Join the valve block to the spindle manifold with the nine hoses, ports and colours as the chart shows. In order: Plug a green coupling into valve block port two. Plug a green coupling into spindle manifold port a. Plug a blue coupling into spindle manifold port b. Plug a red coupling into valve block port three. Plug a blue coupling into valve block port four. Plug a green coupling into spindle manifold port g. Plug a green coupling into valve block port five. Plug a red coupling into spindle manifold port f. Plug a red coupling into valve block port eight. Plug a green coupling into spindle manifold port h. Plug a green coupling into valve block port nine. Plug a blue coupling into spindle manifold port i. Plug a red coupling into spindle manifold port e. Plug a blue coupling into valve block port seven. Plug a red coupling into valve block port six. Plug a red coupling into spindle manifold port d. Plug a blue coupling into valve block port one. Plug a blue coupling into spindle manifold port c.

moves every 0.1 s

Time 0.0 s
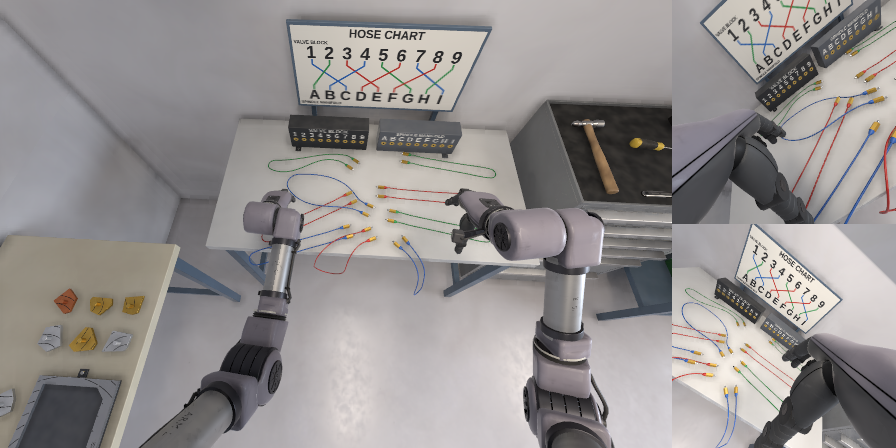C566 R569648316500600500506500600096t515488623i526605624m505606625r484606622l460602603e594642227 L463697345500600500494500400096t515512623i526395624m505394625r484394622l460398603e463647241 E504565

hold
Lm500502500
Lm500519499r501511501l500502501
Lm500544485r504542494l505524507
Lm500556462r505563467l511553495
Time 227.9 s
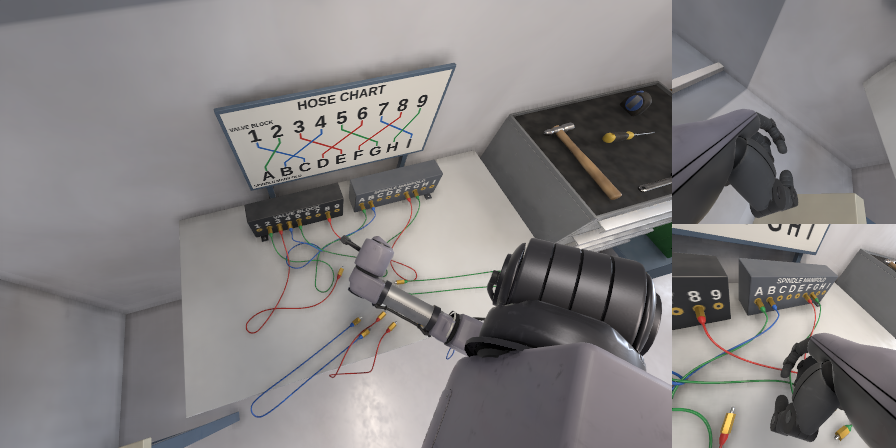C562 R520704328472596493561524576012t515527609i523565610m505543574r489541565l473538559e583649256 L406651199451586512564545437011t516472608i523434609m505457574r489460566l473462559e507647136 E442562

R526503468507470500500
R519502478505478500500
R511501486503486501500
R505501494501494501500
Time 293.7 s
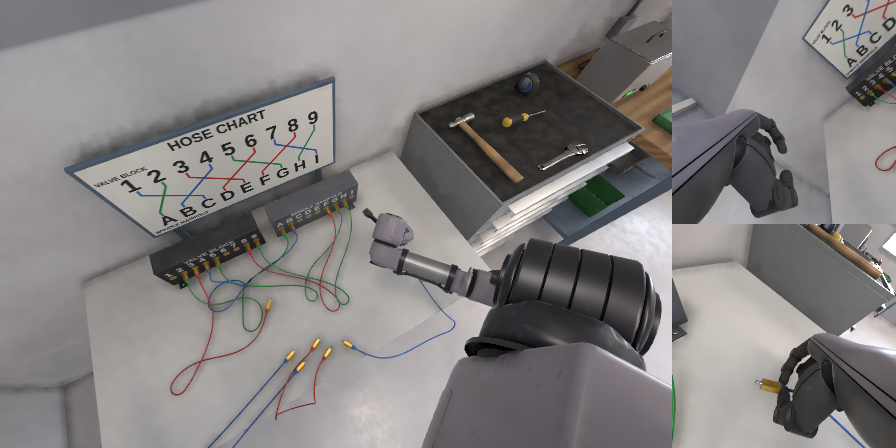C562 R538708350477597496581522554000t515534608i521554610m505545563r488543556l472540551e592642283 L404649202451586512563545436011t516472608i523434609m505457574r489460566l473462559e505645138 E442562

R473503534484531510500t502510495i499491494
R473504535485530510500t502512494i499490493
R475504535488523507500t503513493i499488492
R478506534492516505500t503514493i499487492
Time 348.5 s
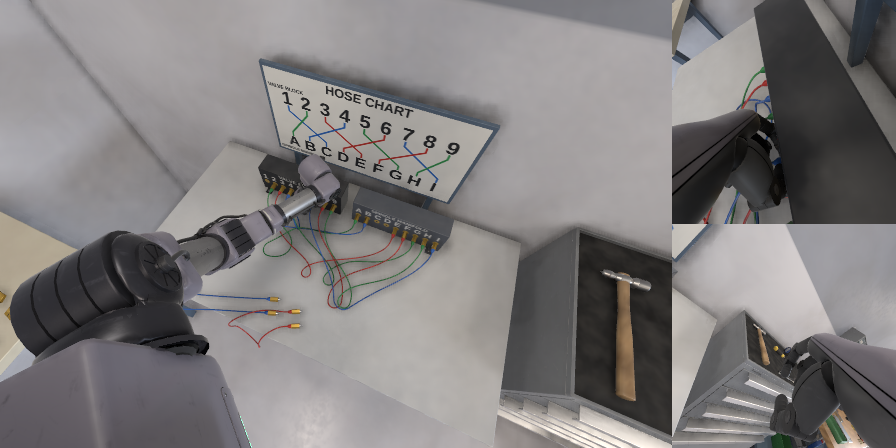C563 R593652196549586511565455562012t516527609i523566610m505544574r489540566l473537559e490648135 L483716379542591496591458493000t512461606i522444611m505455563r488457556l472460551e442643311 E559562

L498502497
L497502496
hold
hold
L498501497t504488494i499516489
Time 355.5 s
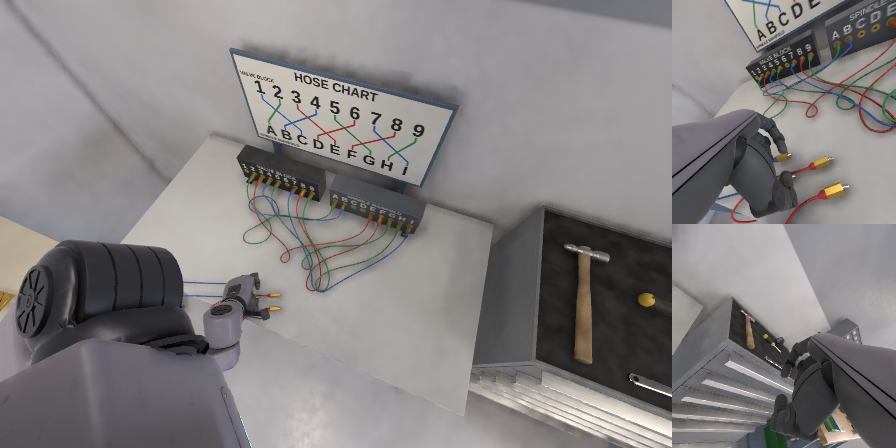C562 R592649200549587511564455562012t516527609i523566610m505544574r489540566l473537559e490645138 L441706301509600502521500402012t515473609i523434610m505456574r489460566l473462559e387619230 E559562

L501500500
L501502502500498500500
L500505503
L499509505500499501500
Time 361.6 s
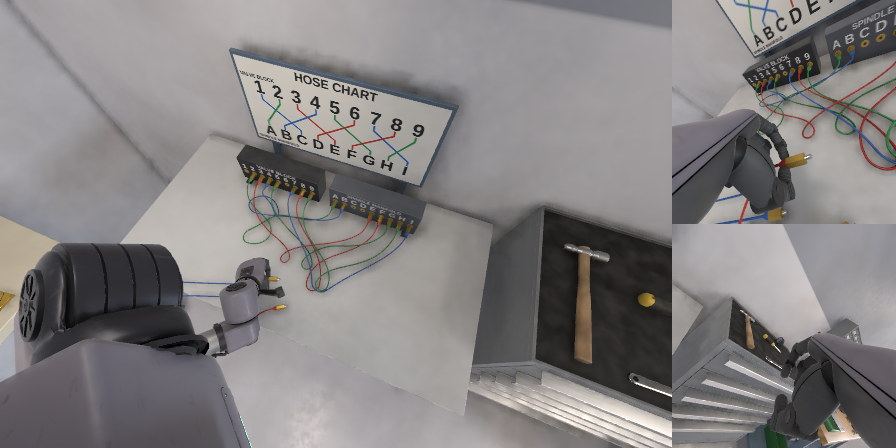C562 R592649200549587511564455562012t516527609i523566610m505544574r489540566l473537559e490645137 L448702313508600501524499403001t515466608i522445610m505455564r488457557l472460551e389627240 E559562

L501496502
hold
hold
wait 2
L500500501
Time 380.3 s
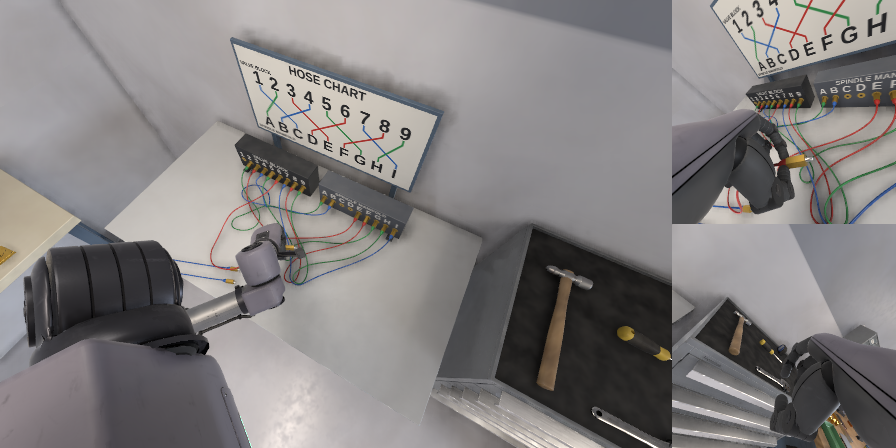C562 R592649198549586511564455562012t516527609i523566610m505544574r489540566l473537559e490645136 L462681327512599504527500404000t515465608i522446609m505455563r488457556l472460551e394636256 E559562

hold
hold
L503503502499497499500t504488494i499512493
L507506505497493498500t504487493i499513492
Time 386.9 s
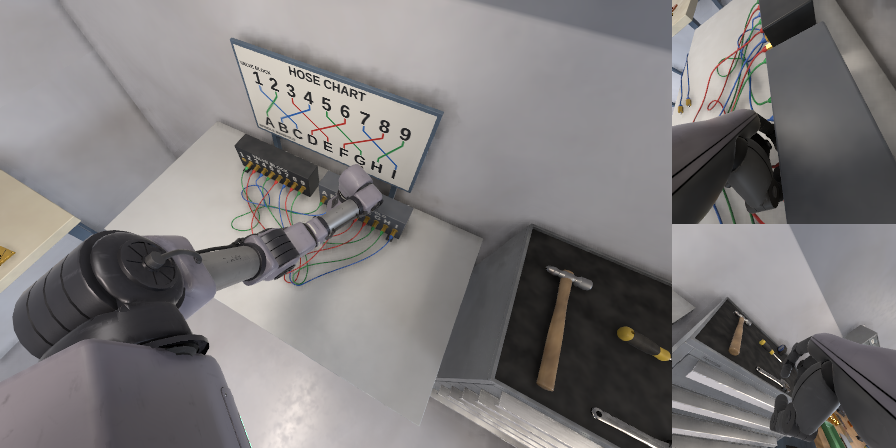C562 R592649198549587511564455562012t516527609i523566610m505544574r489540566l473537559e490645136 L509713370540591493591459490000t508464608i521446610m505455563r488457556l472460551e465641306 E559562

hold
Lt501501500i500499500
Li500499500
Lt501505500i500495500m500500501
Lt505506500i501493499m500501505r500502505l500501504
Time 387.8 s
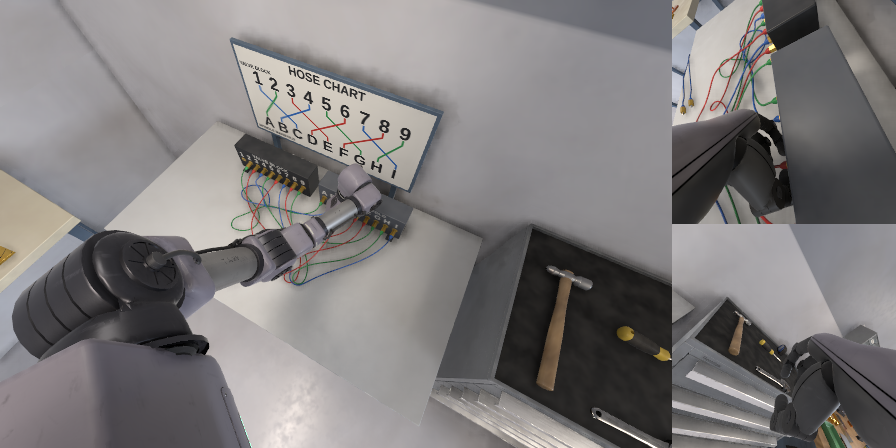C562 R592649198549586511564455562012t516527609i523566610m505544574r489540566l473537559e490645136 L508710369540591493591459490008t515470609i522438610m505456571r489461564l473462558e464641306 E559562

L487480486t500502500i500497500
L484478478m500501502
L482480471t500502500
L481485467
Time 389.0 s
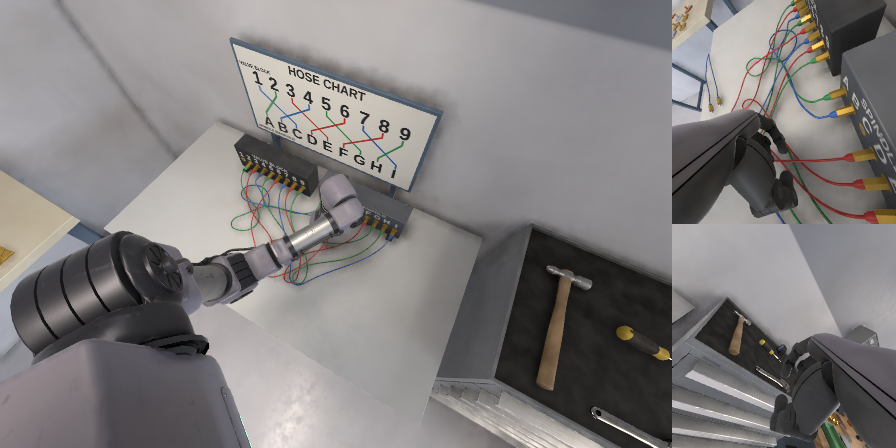C562 R592649198549586511564455562012t516527609i523566610m505544574r489540566l473537559e489645136 L497700352540591492591459490012t515473608i523435610m505457574r489460565l473462559e442648295 E559562

B481522490
B473533485
B467541481
B462547478
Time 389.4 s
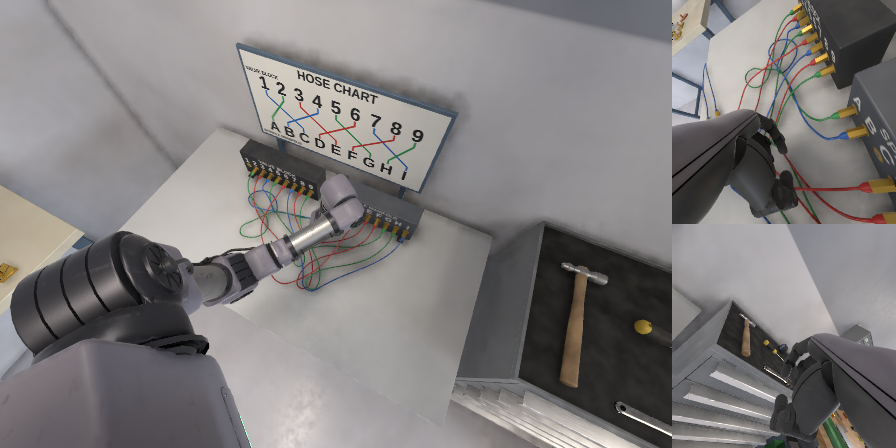C562 R593654201549587511565456562012t516527609i523566610m505544574r489540566l473537559e494650139 L500705355540591492591459490012t515473608i523435610m505457574r489460565l473462559e447653298 E559562

B460550477
B458552476
B459550477
B463546479
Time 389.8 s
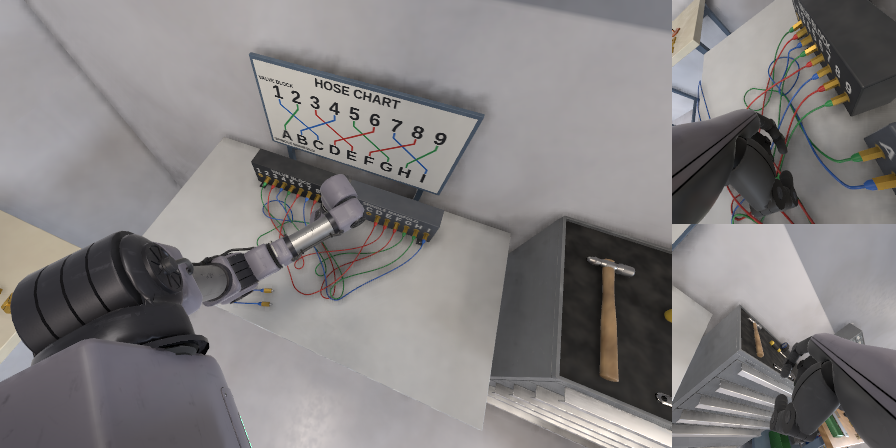C562 R590650198549587511565455562012t516527609i523566610m505544574r489540566l473537559e491647136 L496702352540591492591459490012t515473608i523435610m505457574r489460565l473462559e444649295 E559562

B468540481
B474532485
B482522490
B491511495
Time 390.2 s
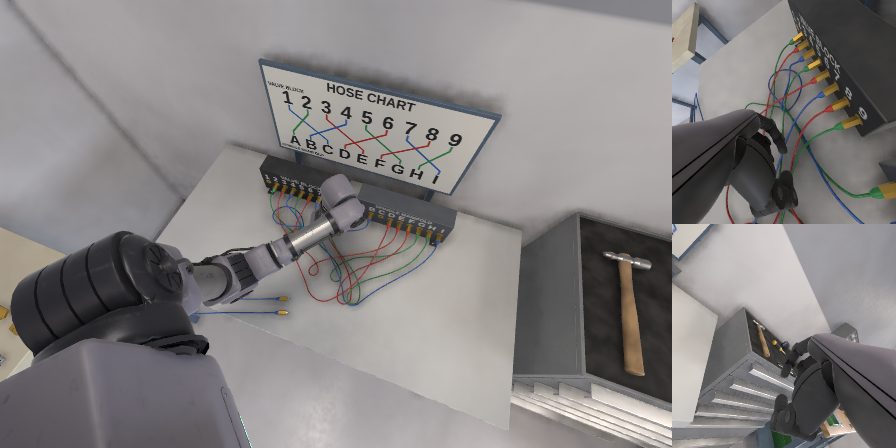C563 R591651197549587511565455562012t516527609i523566610m505544574r489540566l473537559e490648135 L496703351540591492591459490012t515473608i523435610m505457574r489460565l473462559e443650294 E559562

hold
hold
hold
hold
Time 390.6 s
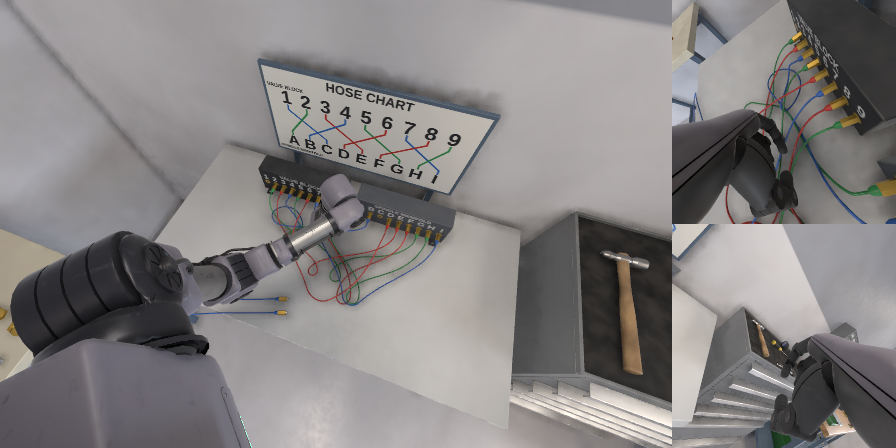C563 R592651197549586511564455562012t516527609i523566610m505544574r489540566l473537559e490648135 L497703350540591493591459491012t515473608i523435610m505457574r489460565l473462559e442650294 E559562

hold
hold
L496500495501503500500
L491501490502508501500
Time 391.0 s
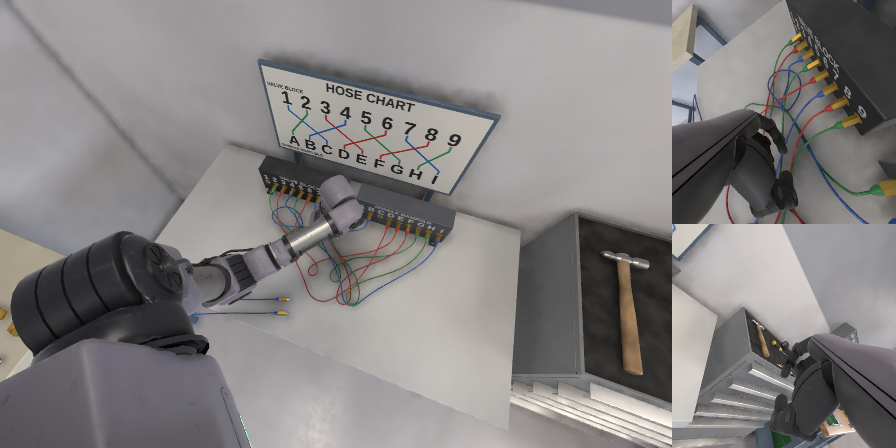C562 R595650199549586511565455562012t516527609i523566610m505544574r489540566l473537559e492646137 L499701351540591492590459487012t515473608i523435610m505457574r489460565l473462559e445649295 E559562

L482502480505515502500
L475502473507521503500
L469503465508525503500
L465504461509529504500
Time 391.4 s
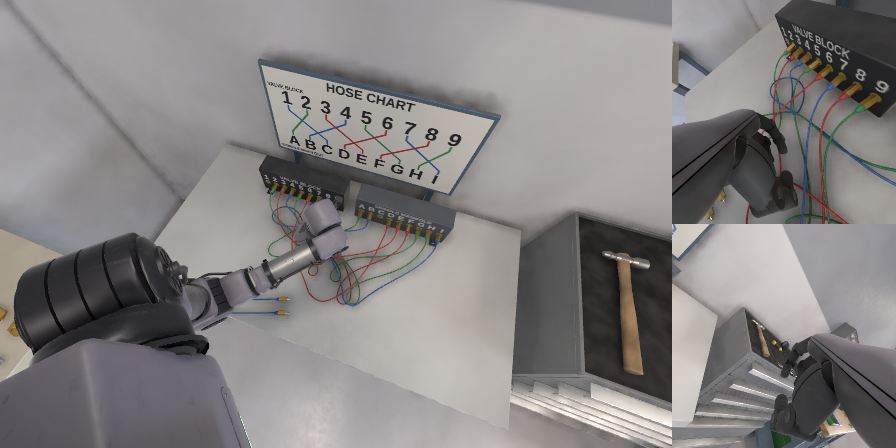C562 R595650199549587511565455562012t516527609i523566610m505544574r489540566l473537559e492646137 L488702340533594490583466456012t515473608i523435610m505457574r489460566l473462559e433652283 E559562

L463504458510531504500
L463503458510531504500
L463503458510531504500
L464503459510530504500
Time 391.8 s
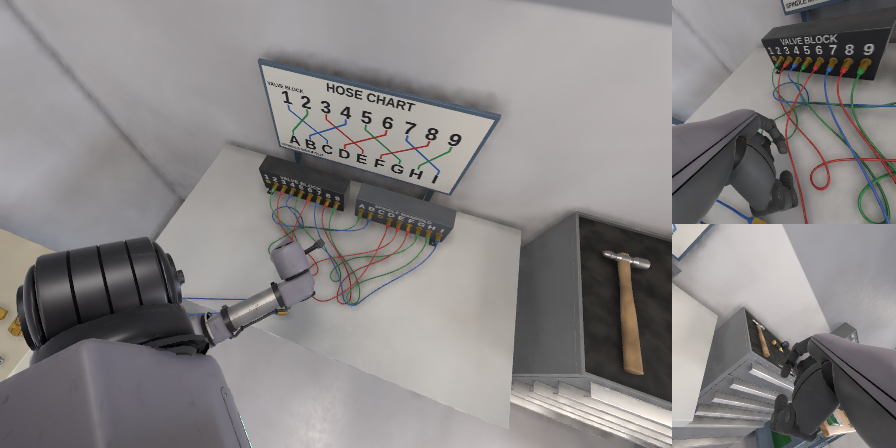C562 R595650199549587511565456562012t516527609i523566610m505544574r489540566l473537559e492646137 L472704323523597491557479421012t515473608i523435610m505457574r489460566l473462559e415647258 E559562

L463503459510531503500
L463504458510531503500
L464505460510529503500
L468506464509526503500
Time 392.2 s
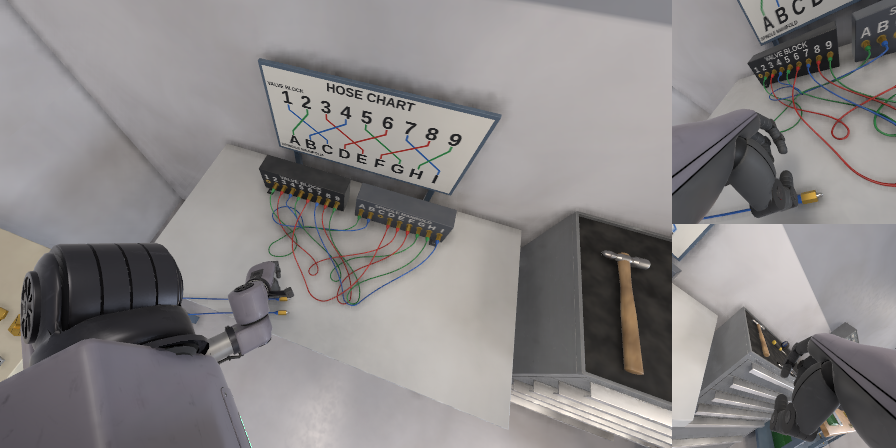C562 R595650199549587511565456562012t516527609i523566610m505544574r489540566l473537559e492646137 L457705307514599497520494402012t515473608i523435610m505457574r489460566l473462559e398632236 E559562

L474509472507522502500
L480512482504516501500
L490514494502509500500
L496514502
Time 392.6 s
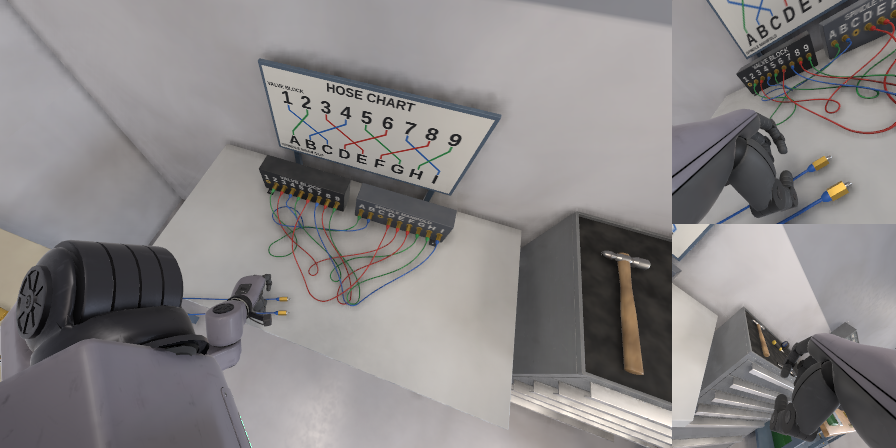C562 R594650199549587511565456562012t516527609i523566610m505544574r489540566l473537559e492646137 L450710301512599500500500400012t515473608i523435610m505457574r489460566l473462559e390621231 E559562

L499511504500501499500
L500507503
L499504501
hold
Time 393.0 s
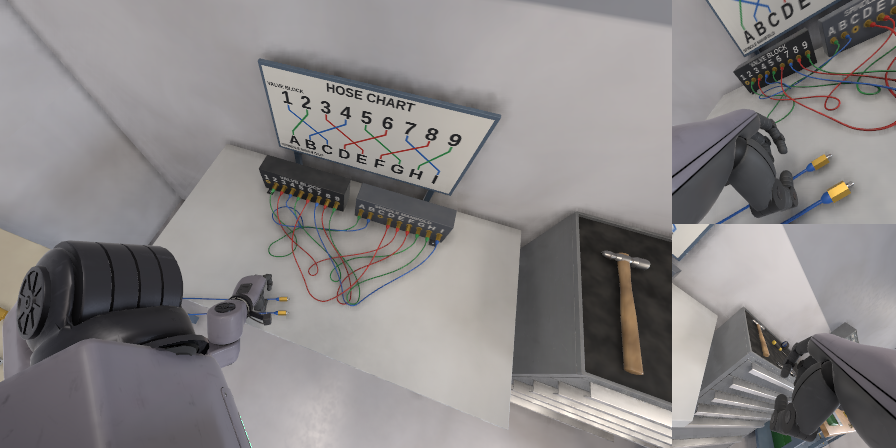C562 R595650199549587511565455562012t516527609i523566610m505544574r489540566l473537559e492646137 L450712302512599500499500400012t515473608i523435610m505457574r489460566l473462559e389623234 E559562

hold
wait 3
L501500500
hold
hold
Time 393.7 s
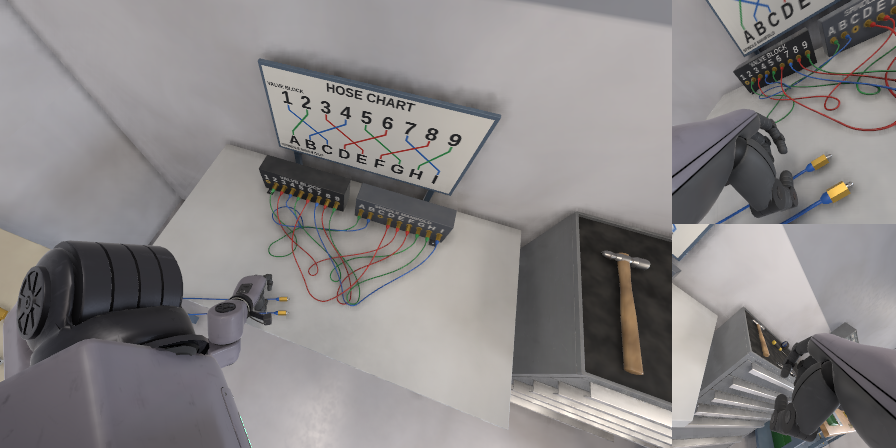C562 R595650199549587511565455562012t516527609i523566610m505544574r489540566l473537559e492646137 L450712302512599500500500400012t515473608i523435610m505457574r489460566l473462559e389623234 E559562

hold
L501505500500496500500
L503511499500493500500
L505518499500490500500
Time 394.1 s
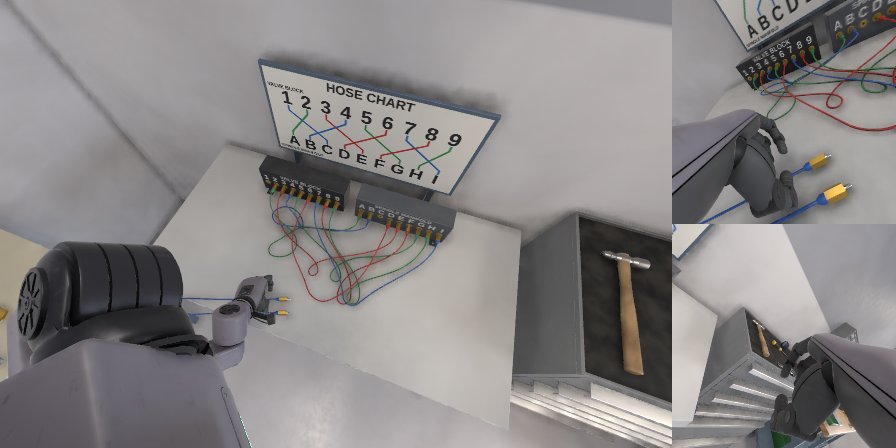C562 R595650199549587511565455562012t516527609i523566610m505544574r489540566l473537559e492646137 L451715302512599500505500400012t515473608i523435610m505457574r489460566l473462559e392625233 E559562

L505521499500490500500
L502520500500493501500
L501516500
L501510500500499500500
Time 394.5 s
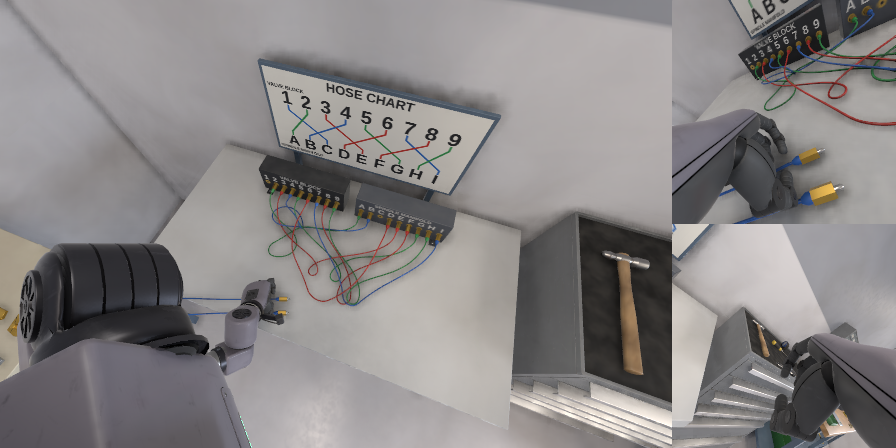C562 R595650199549586511565455562012t516527609i523566610m505544574r489540566l473537559e492646137 L452723301512599502515500401012t515473608i523435610m505457574r489460566l473462559e397630234 E559562

L503506500
L506503500
L509501500
L510500500
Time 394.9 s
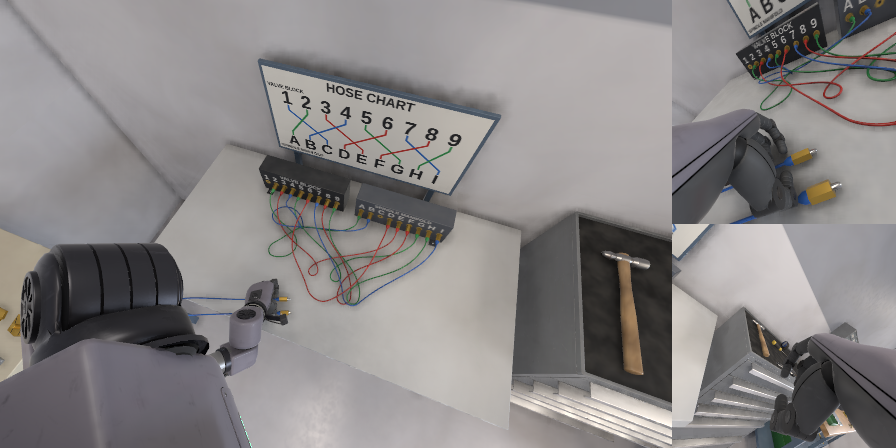C562 R595650199549586511565455562012t516527609i523566610m505544574r489540566l473537559e492646137 L455724301512599502515500401012t515473608i523435610m505457574r489460566l473462559e399631233 E559562

L511500500
hold
L503501500
L499502500
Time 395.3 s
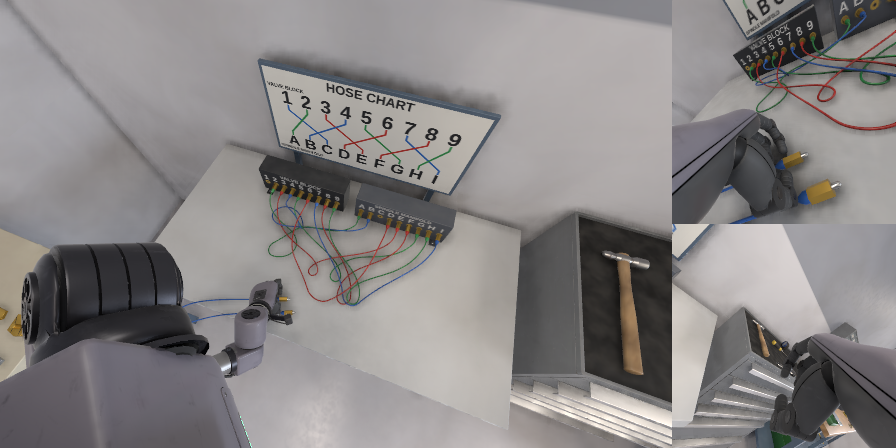C562 R594650199549587511565455562012t516527609i523566610m505544574r489540566l473537559e492646137 L457724302512599502515500401012t515473608i523435610m505457574r489460566l473462559e402633233 E559562

L498502500
hold
hold
hold
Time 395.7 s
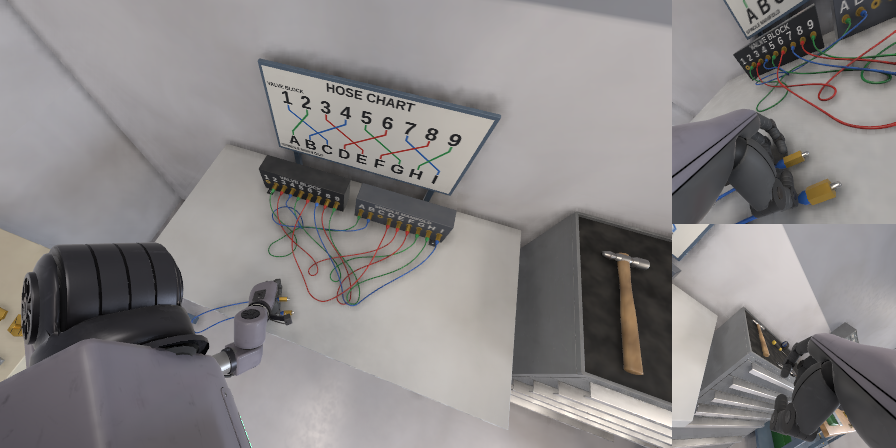C562 R595650199549587511565455562012t516527609i523566610m505544574r489540566l473537559e492646137 L457724302512599502515500401012t516473608i523435610m505457574r489460566l473462559e402633233 E559562

hold
Lt500498500i500501500
Lt500494500i500505500
hold
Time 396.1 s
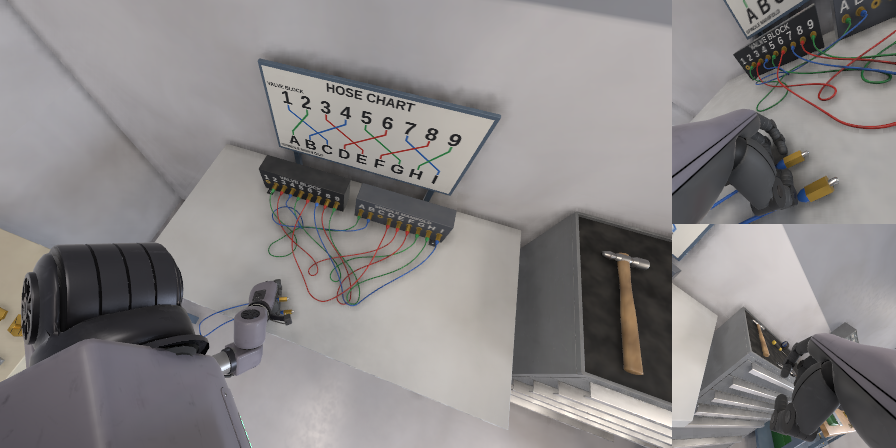C562 R595650199549587511565455562012t516527609i523566610m505544574r489540566l473537559e492646137 L457724302512599502515500401008t516470608i522437610m505457574r489460566l473462559e401633233 E559562

Li500505500
Li500505500
Li500505500
Lt500502499i500501499
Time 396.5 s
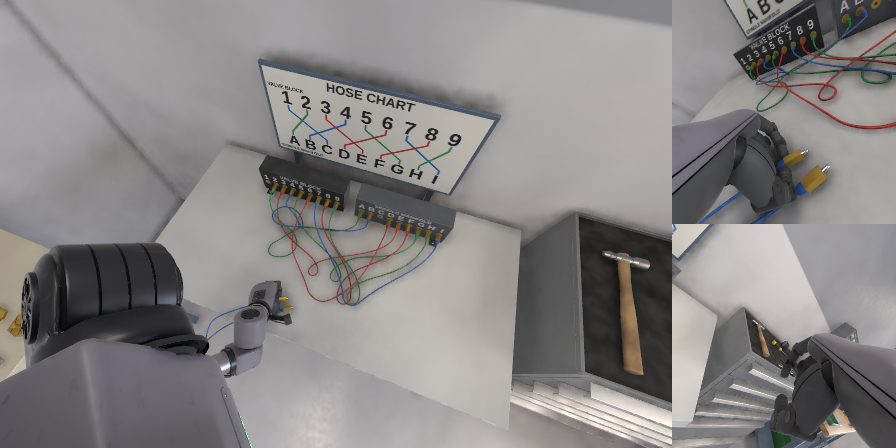C562 R595650199549587511565455562012t516527609i523566610m505544574r489540566l473537559e492646137 L457724302512599502515500401003t516468609i522442610m505457574r489460566l473462559e401633233 E559562

Lt500497498i499505497m500500499r500500499
Lt501492496i500509495m500500497r500500497l500500497
Lt501489496i499510495
Lm500500497r500500497
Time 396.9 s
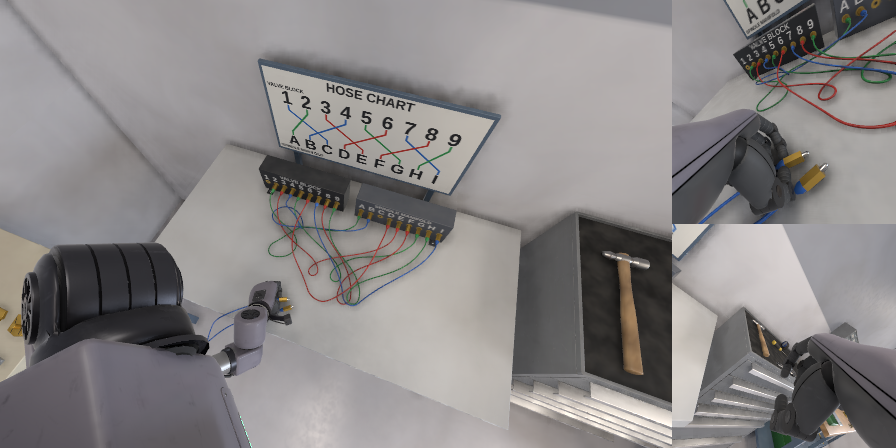C562 R595650199549587511565455562012t516527609i523566610m505544574r489540566l473537559e492646137 L457725302512599502515500401001t515467607i522444609m505457572r489460563l473462556e401633233 E559562

Li499509496m500500497r500500497l500500498
Lm500500497l500500498
L500499500t502490496i499509495m500500497r500500497l500500498
L500497500i499509495m500500497r500499497l500499498
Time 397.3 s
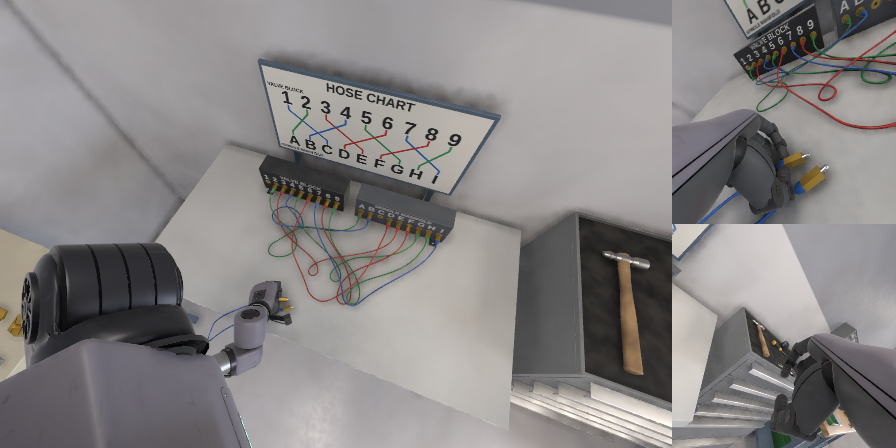C562 R595650199549587511565455562012t516527609i523566610m505544574r489540566l473537559e492646137 L457724302512599502515500401000t515465607i522446609m505457568r489460559l473462554e401633233 E559562

L500493500t502494498i500506497m500500497l500499498
L500488500t502496499i500504498m500500497r500499498l500499498
L500482503i500504498r500499499l500499498
L499478507t501496499m500499498r500499499
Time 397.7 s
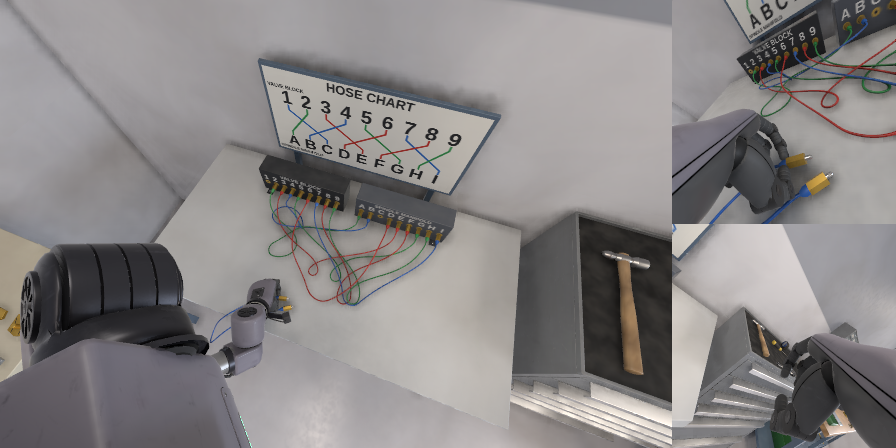C562 R595650199549587511565455562012t516527609i523566610m505544574r489540566l473537559e492646137 L457719302512599502515500401000t515466608i522445609m505457565r488459557l472461552e400631232 E559562

L498475516r500498499
L496475524
L496480525
L497485520
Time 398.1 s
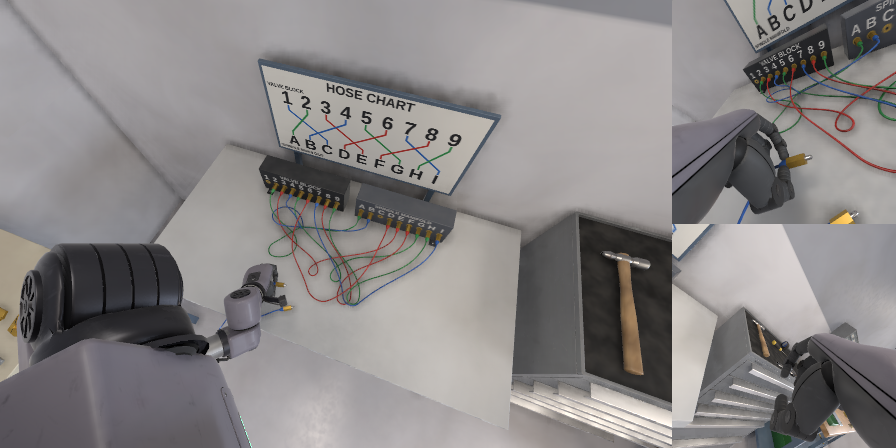C562 R594650199549587511565455562012t516527609i523566610m505544574r489540566l473537559e492646137 L455710311512599502515500401000t515466608i522445609m505456564r488457556l472460551e395630238 E559562

L499493510
L500497504t502495498
Lm500499499l500499500
L500500500
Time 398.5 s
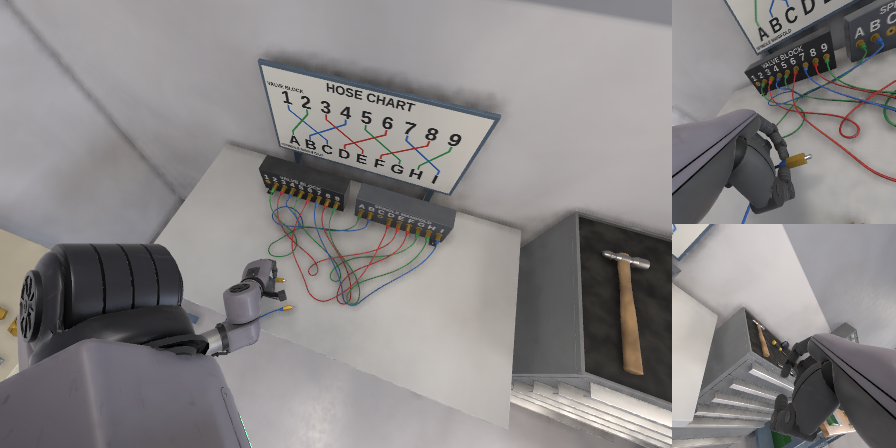C562 R595650199549587511565455562012t516527609i523566610m505544574r489540566l473537559e492646137 L455708313512599502515500401000t515466608i522445609m505455563r488457556l472460551e393630241 E559562

hold
hold
L498500505499497500500t501494497i499506497
L495500512498493499500t501493497
